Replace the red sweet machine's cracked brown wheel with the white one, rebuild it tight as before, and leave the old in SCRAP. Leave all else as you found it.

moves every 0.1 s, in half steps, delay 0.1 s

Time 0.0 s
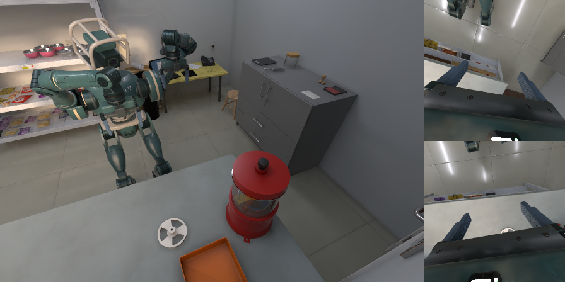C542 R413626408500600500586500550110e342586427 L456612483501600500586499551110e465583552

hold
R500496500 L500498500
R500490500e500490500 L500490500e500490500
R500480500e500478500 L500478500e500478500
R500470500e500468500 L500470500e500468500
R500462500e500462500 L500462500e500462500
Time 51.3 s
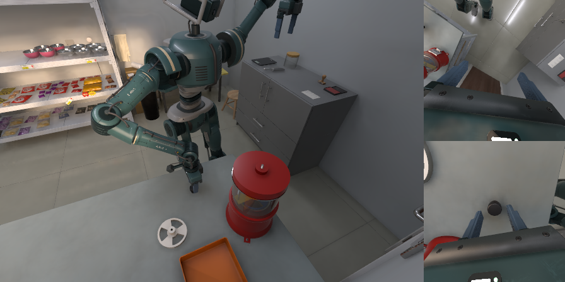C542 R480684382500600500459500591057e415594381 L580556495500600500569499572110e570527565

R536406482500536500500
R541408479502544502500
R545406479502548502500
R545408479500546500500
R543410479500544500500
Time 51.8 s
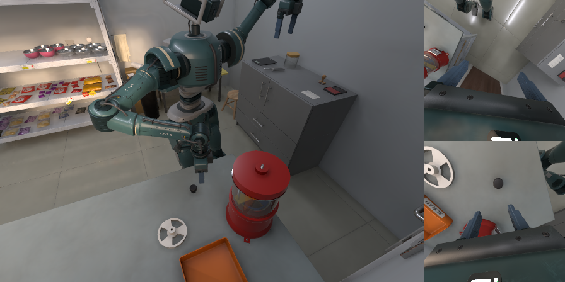C542 R491658377500600501496499600058e417589379 L580556495500600500569499572110e570527565

R543410479500546500500e540474486
R545408479500546500500e544470485
R547410477500546502500e546474485
R549412476500550502500e551474488
R553414476500554500500e555470489
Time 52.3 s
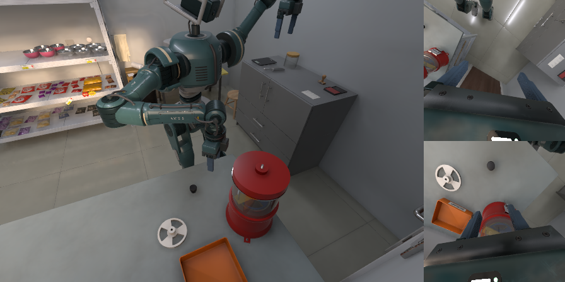C542 R504633371500600501539499592058e428582376 L580556495500600500569499572110e570527565

R557420473500550500500e564468492 Le500502500
R564428470498544500500
R575442464498542500500
R585456461500544500500
R587474458500542500500
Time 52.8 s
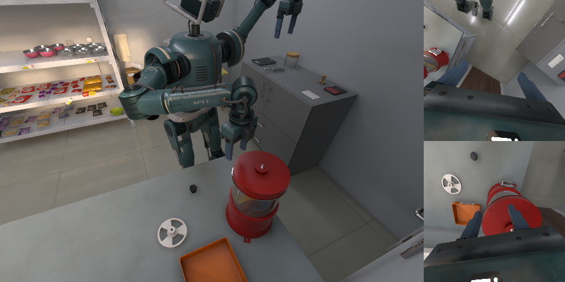C542 R522613363500600501576500565058e447574374 L580556495500600500569499572110e570527565

R585484459498540500500
R570500467498534500500
R547512477498524498500
R522514486498514498500
R507506495
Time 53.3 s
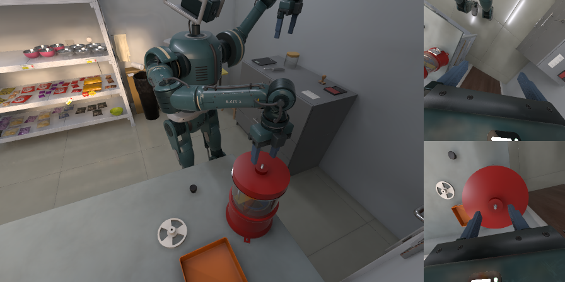C542 R540611354500600501592500539058e471571379 L580556495500600500569499572110e570527565

hold
hold
R500520500e493504497
R498538498e491510495
R498542498
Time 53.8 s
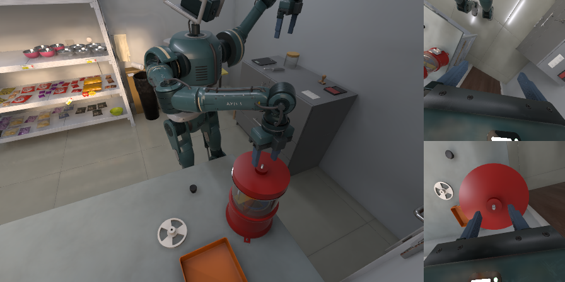C542 R540614354500600500593500538058e471572379 L580556496500600500569499572110e570527565

R500538500
R500530502
R500522500
hold
R500502500
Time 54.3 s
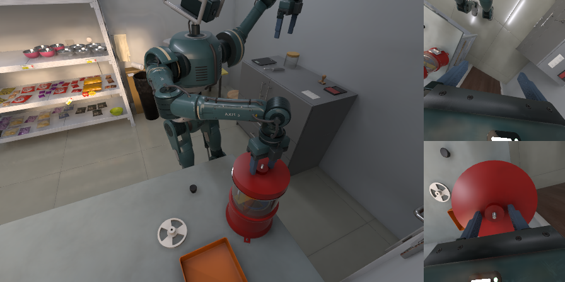C542 R540623354500600500593500538058e470576378 L580556495500600500569499572110e570527565

R500500500500500500460
R500500500500500500460
R500500500500500500460
R500500500500500500460
R500500500500500500490
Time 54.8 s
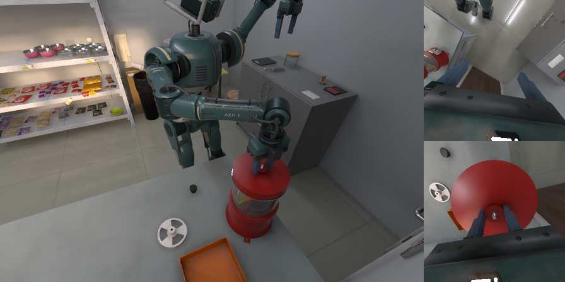C542 R540623354500600500593500538040e470576378 L580556495500600500569499572110e570527565

R500500500500500500490
R500500500500500500490
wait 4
R502476500
R502448500
R500420502
R498404502
R499398504
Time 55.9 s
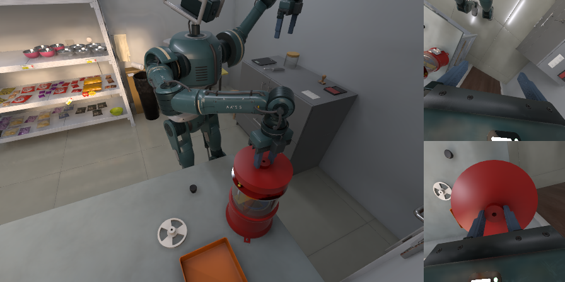C542 R540613354500600500593500538039e471572379 L580556495500600500569499572110e570527565

R497404509e513446518
R491430520
R485460533
R476490552e455490487
R469512572e441494483
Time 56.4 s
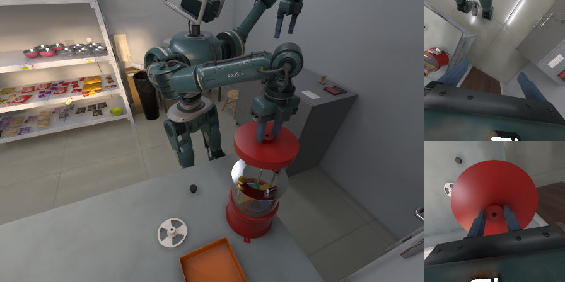C542 R538592358500600500593500538039e472561382 L580556496500600500569499572110e570527565

R463524585
R459530591
R461538589
R463548585
R464554582
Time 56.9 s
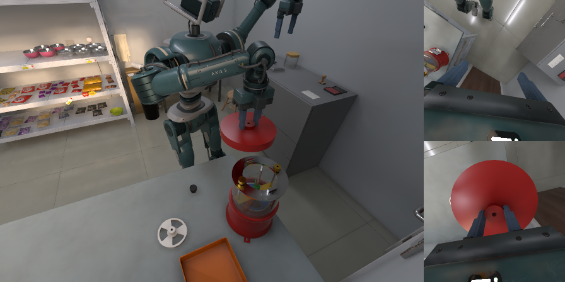C542 R528599381500600499593500538039e456563377 L580556495500600500569499572110e570527565

R466562578e475518494
R475576561e479524493
R482592541e491538493
R488600526e491540493
R491602520e495546495
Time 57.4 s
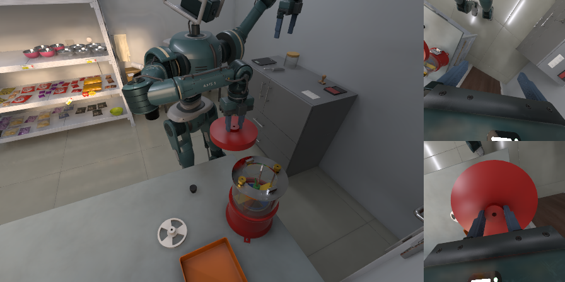C542 R520618399500600500593500538039e450571375 L580556496500600500569499572110e570527565

R493602517e499554496
R495600517
R494602515
R494600513
R494600513
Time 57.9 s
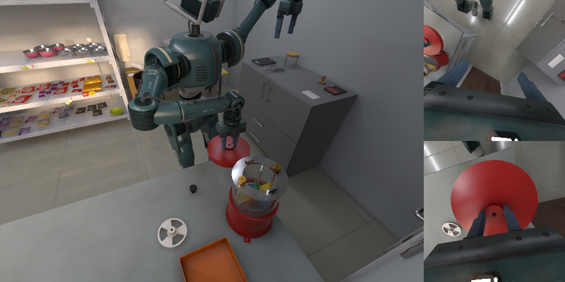C542 R518647403500600500593500538039e450585374 L580556495500600500569499572110e570527565

R494602513e507544505
R496600511e511540506
R496596511
R496580511
R497556509
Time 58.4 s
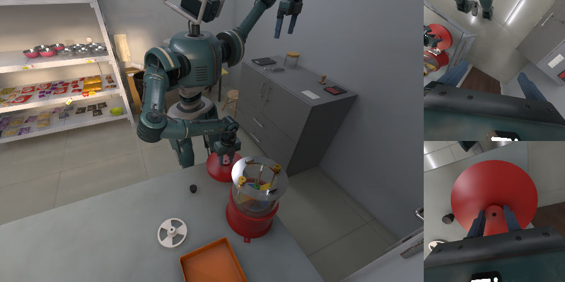C542 R517675407500600500593500538039e453597376 L580556495500600500569499572110e570527565

R498528502
hold
hold
hold
hold
R500512502
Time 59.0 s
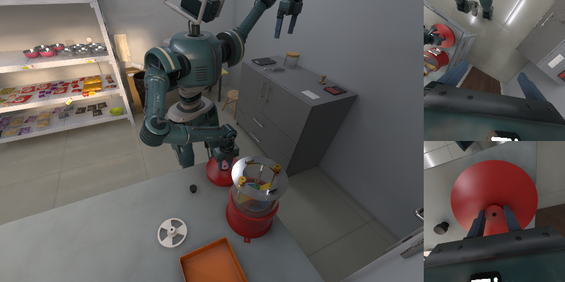C542 R516683407500600500593500538039e454602377 L580556495500600500569499572110e570527565

R502524502
R502524502
R500514500500500500516
R498508500
hold
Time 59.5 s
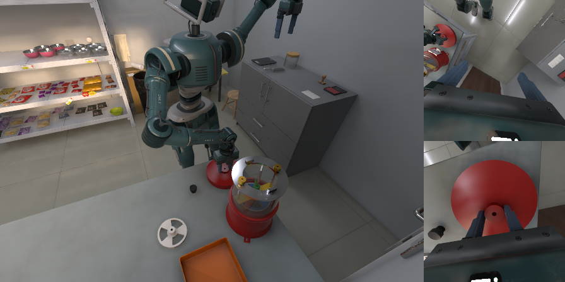C542 R517688408500600500593500538047e455604378 L580556495500600500569499572110e570527565

R500500500
hold
hold
R500472500
R499442496500502500486e488468490
R500418488500512500500e486456488
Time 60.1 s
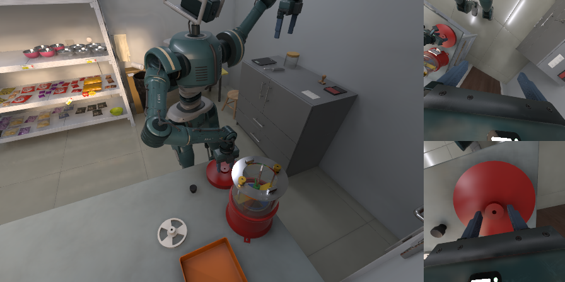C542 R517684408500600500593500538055e454603378 L580556495500600500569499572110e570527565

R503404477500528500500e482454489
R503400469500546500500e476454490
R504402463500558500500e481456493
R506402461500562500500
R506402459502560502500
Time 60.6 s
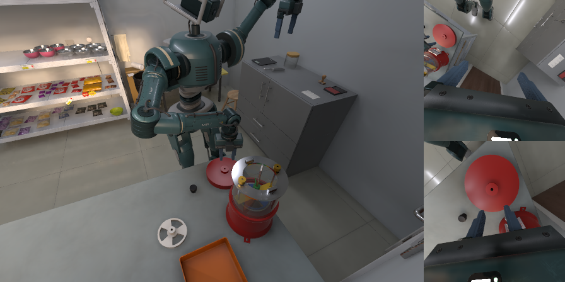C542 R518657400501600500600499500041e449591375 L580556495500600500569499572110e570527565

R506404459502562502500
R506404459500566500500
R506404459500568500500
R504408459500564500500e502458502
R504428463500542502500e502462502
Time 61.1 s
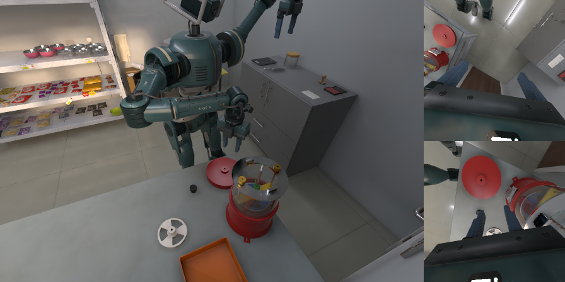C542 R519631389500600501582500442041e446581374 L580556495500600500569499572110e570527565

R505448465500522500500
R507468452498514500500
R508482434498518500500
R511490415500542500500
R513494401500568500500
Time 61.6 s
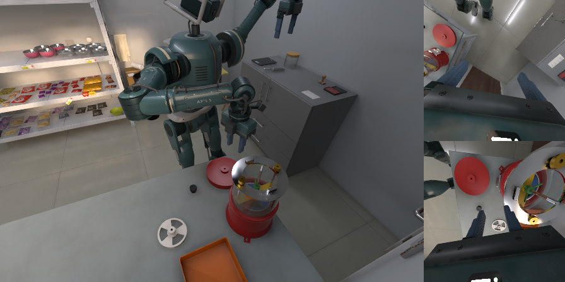C542 R521619374500600500564500423041e447575374 L580556495500600500569499572110e570527565

R514496397500574500500
R515498399500566500500
R511498417498550500500
R507500440498534500500
R503500467498518500500
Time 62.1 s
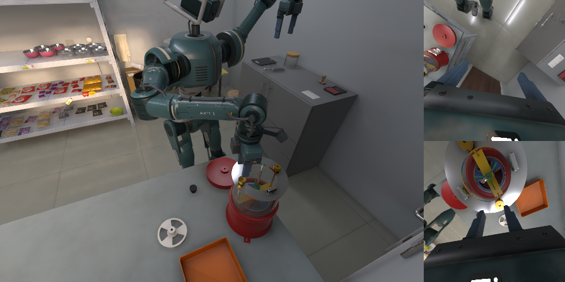C542 R524618349500600501511501401041e455575375 L580556495500600500569499572110e570527565

hold
hold
hold
R500516502500506500500
R499532504500510500500e490506500
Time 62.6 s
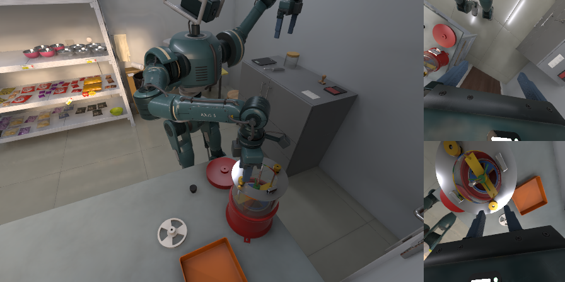C542 R525619347500600500506500400041e457574375 L580556495500600500569499572110e570527565

R499542504498508500500
R500540502
R500534500500500500500
R500524500
hold
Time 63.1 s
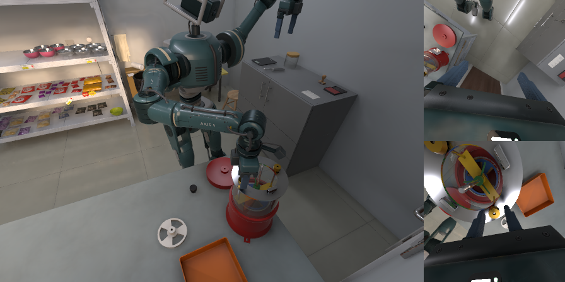C542 R524629347500600500501500400041e455578375 L580556495500600500569499572110e570528565

hold
R500500500500500500460
hold
hold
hold
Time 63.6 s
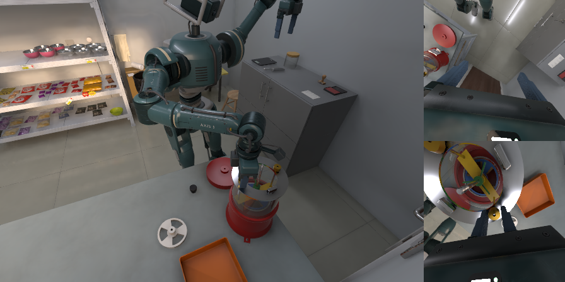C542 R524629347500600500501500400024e455578375 L580556495500600500569499572110e570528565

hold
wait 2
R500500500500494500500
R500500500500490500500
R500500500500492500500
hold
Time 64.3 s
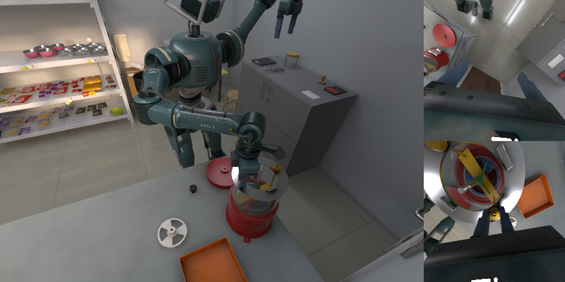C542 R524629347500600500505500400022e455578375 L580556495500600500569499572110e570528565

hold
R500500500500456500500
R500500500500412500500
R500500500500398500500e496498501
R500500498500396500500
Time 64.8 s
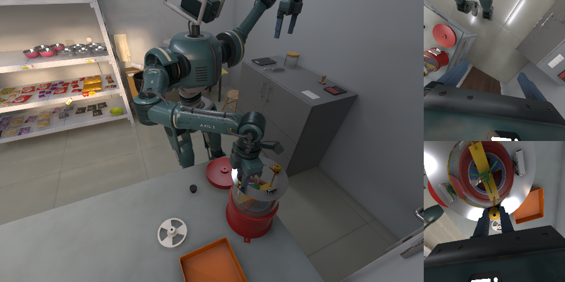C542 R524629347500600500538500407022e455579375 L580556495500600500569499572110e570528565

R500500498500396500500
R500500498500398500500
R500500498500396500500e502496500
R500500498500396500500
R502500498500396500500
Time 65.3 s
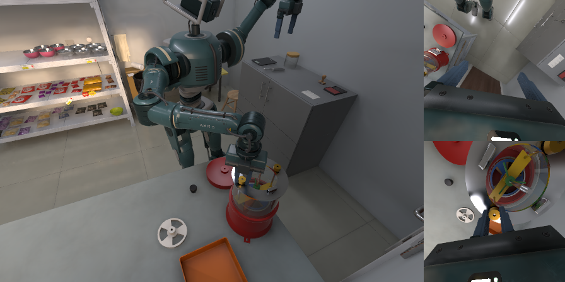C542 R524629348500600500598500481022e455579375 L580556496500600500569499572110e570527565

R502500498498396500500
R502500498498398500500e502498500
R502500498498396500500
R502500498498396500500
R502500498498396500500e502498500
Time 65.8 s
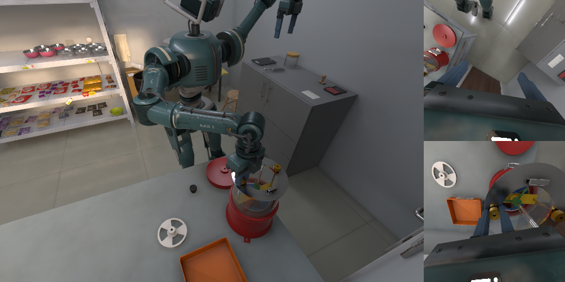C542 R524629348500600500570500571022e455579375 L580556495500600500569499572110e570527565

R502500498498396500500
R502500500498396500500
R504500499498396500500e498498502
R504500499498396498500
R502500500498396498500
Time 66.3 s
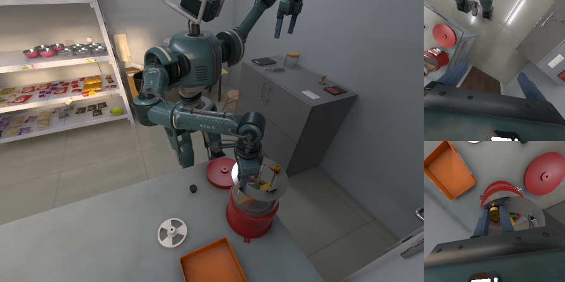C542 R524629347500600500480500598022e455579375 L580556495500600500569499572110e570528565

R502500500500396498500e500496498
R502500500500396498500
R502500502500396498500
R502500502500396500500
R502500502500396498500
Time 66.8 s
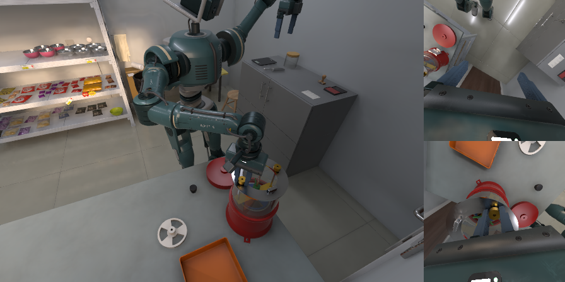C542 R524629347500600500407500537022e455579375 L580556495501600500569499572110e570526565

R502500502500394498500e500498500
R502500502500394500500
R500500502500396500500
R500500502500404498500
R500500500500440498500e494494501
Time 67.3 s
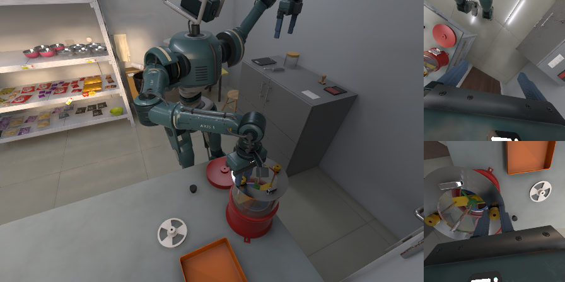C542 R524629347500600500418500443022e455579375 L580556495500600500569499572110e570527565

R500500500500480500500 Le500502500
hold
hold
R500500500500500500511
hold
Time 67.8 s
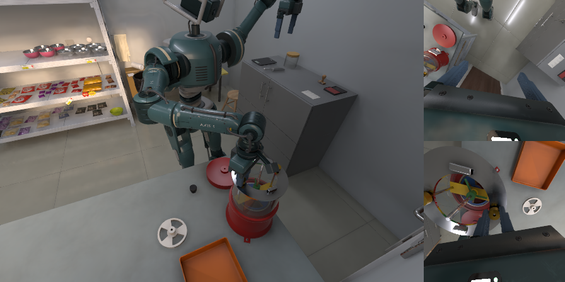C542 R524629347500600500436500423022e455578375 L580556495500600500569499572110e570527565

hold
hold
R500500500500508500500
R500500500500544500500
R500500500500582500500
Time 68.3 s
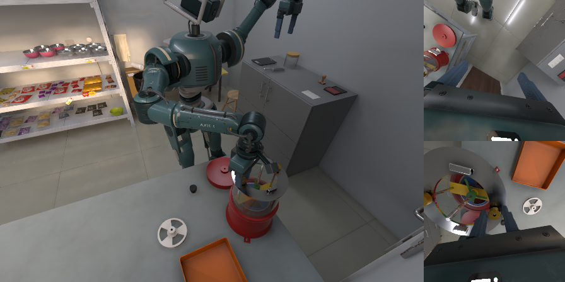C542 R524629347500600500434500424033e455578375 L580556495500600500569499572110e570527565

R500500500500598500500
R498500500500602500500
R500500500500604500500
R500500500500604500500
R500500500500604500500
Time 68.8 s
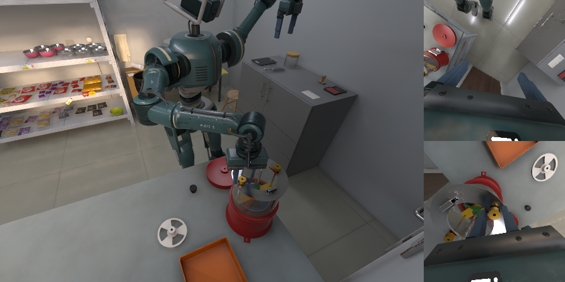C542 R524629347500600500400500503033e455579375 L580556495500600500569499572110e570527565

R500500500500602500500e500498500
R500500500500602500500
R500500500500604498500e496492501
R500502500500604500500
R500498500500602500500
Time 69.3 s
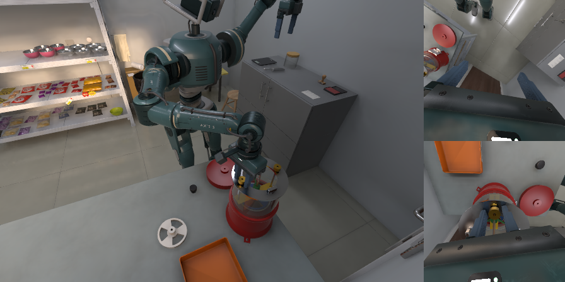C542 R524629347500600500447501585033e455579375 L580556495500600500569499572110e570528565

R500498500500602500500
R498502500502604500500
R500502500502604500500e500498500
R500500500500602500500
R500500500500602500500
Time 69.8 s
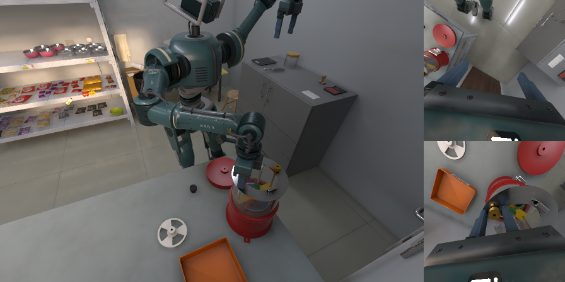C542 R524629347500600500541500591033e455579375 L580556495500600500569499572110e570528565

R500500500500604500500
R500500500500604500500e500496500
R500500500500604500500
R500500500500602498500
R500500500500604498500
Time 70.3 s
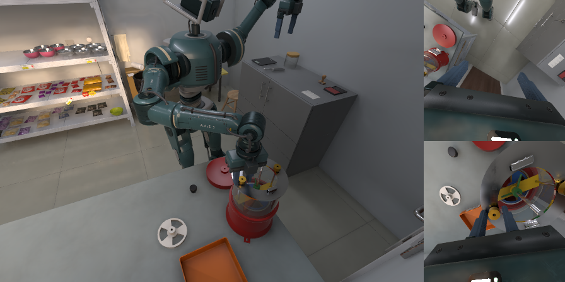C542 R524629347500600500599500517033e455579375 L580556495500600500569499572110e570527565

R500500500500604500500e502496500
R500500500502602500500
R500500500500602500500
R498502500500604500500e500496500
R500500500500604500500
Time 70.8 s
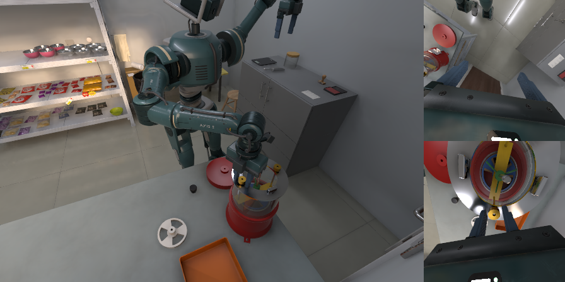C542 R524629347500600500568500427033e455579375 L580556495500600500569499572110e570527565

R500498500500596500500
R500498502500560500500
R500500500500520500500
hold
R500500500500500500467
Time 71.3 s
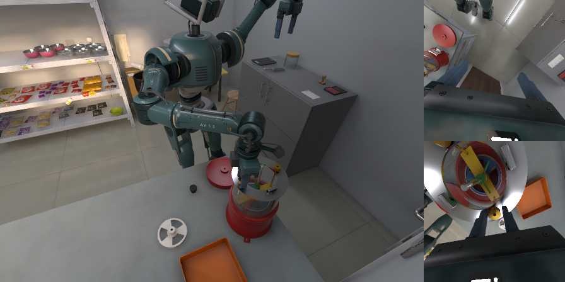C542 R524629347500600500509500400033e455578375 L580556495500600500569499572110e570527565

hold
hold
hold
R500500500500492500500
R500500500500456500500
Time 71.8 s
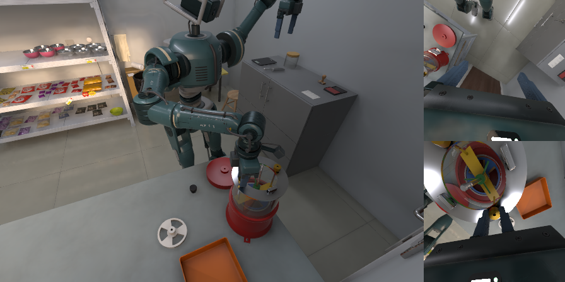C542 R524629347500600500509500400022e455579375 L580556495500600500569499572110e570527565

R500500500500418500500
R500500500500400500500e498496500
R500500500500396500500
R500500500500396500500
R500500500500398500500
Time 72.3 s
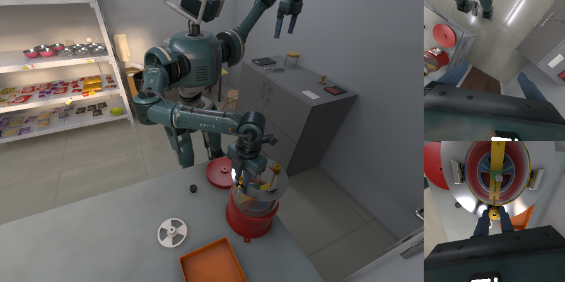C542 R524629347500600500573500431022e455578375 L580556495500600500569499572110e570527565

R500500500500398500500e502496500
R500500500500398500500
R500500500500396500500
R500500500500396500500
R500500500500396500500e502500500
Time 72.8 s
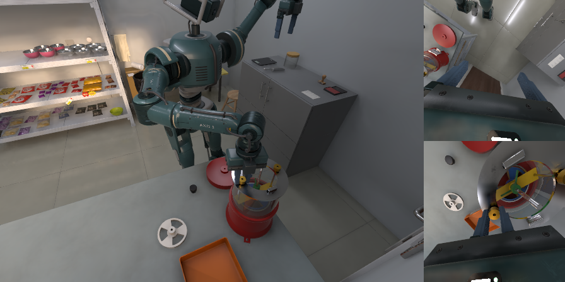C542 R524629347500600500598500521022e455579375 L580556495500600500569499572110e570527565

R500500500498396500500
R500500500498396500500
R500500500500398500500e502498500
R500500500498398500500
R500500500498396500500
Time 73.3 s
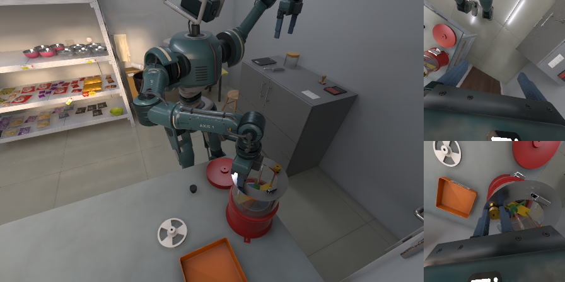C542 R524629347500600500537500593022e455579375 L580556495500600500569499572110e570527565

R500500500498396500500e498498500
R500500500498396500500
R500500500498396500500
R500500500498398500500
R500500500498396500500e500494500
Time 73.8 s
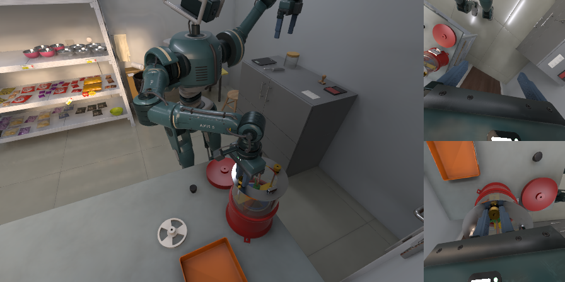C542 R524629347500600500443500582022e455579375 L580556495500600500569499572110e570527565

R500500500498396500500
R500500500498398498500
R500500500498398498500
R500500500500396500500
R500500500500398500500e500498500
